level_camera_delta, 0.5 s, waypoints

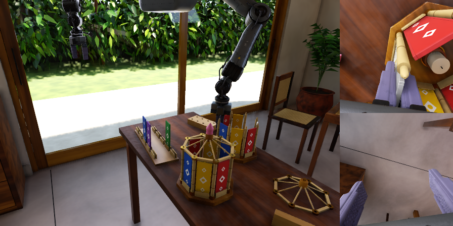R -556 182 1365, 0 100 0, 84 0 -54, 94. L 256 470 988, 0 100 0, 95 0 -31, 8. Base. Camera 600, 0 38 93, 100 -1 0

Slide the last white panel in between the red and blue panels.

R500500500 L500512501500500500492 B500500500
